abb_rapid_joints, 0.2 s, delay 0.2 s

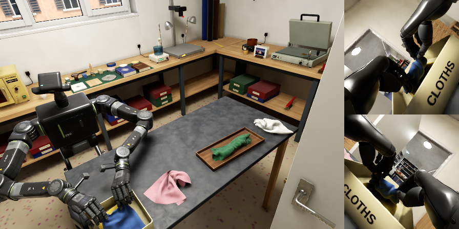R joints 85 31 -76 84 13 -30 61, 737 -59 72, 66 25 -71, 63 33 70, 0, tips 20 48 121, 20 61 128, 5 47 122, -12 52 120, -27 50 109. L joints 92 28 -84 83 15 -32 55, 736 32 72, 68 -14 -72, -58 50 -64, 0, tips 23 -49 121, 23 -60 127, 4 -44 121, -12 -46 119, -28 -49 109. Torso joints 178. Base. Camera 1297 -55 823, -71 46 -54, 58 81 -8
T_ROB_R: MoveAbsJ [85.0,31.4,-75.8,84.4,12.7,-30.1,61.1], vmax, fine, tool0;
T_ROB_R: g_MoveTo 0.0;
T_ROB_R: Set_thumb [20.5,48.3,121.1];
T_ROB_R: Set_index [20.5,61.0,127.6];
T_ROB_R: Set_middle [4.5,47.1,122.0];
T_ROB_R: Set_ring [-11.6,52.3,119.5];
T_ROB_R: Set_little [-27.0,49.6,109.3];
T_ROB_L: MoveAbsJ [91.6,27.9,-84.1,82.7,15.2,-31.7,54.9], vmax, fine, tool0;
T_ROB_L: g_MoveTo 0.0;
T_ROB_L: Set_thumb [23.2,-49.0,120.8];
T_ROB_L: Set_index [22.9,-60.2,127.2];
T_ROB_L: Set_middle [4.5,-43.8,121.2];
T_ROB_L: Set_ring [-12.2,-45.9,119.3];
T_ROB_L: Set_little [-27.8,-49.3,109.1];
Set_torso [178.0];
Set_base [0.0,0.0,0.0];

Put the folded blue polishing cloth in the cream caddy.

T_ROB_R: MoveAbsJ [84.4,31.8,-75.5,85.5,12.1,-30.7,61.4], vmax, fine, tool0;
T_ROB_R: Set_thumb [19.9,72.3,107.2];
T_ROB_R: Set_index [19.2,33.4,116.3];
T_ROB_R: Set_middle [4.7,44.4,120.3];
T_ROB_R: Set_ring [-11.5,52.2,119.5];
T_ROB_R: Set_little [-27.1,50.4,109.3];
T_ROB_L: MoveAbsJ [90.5,28.4,-83.3,84.0,13.5,-32.3,55.5], vmax, fine, tool0;
T_ROB_L: Set_thumb [19.8,-71.4,107.8];
T_ROB_L: Set_index [19.7,-34.7,116.4];
T_ROB_L: Set_middle [4.8,-44.0,120.3];
T_ROB_L: Set_ring [-12.2,-45.8,119.2];
T_ROB_L: Set_little [-27.7,-49.2,109.1];
Set_base [0.1,0.2,0.0];
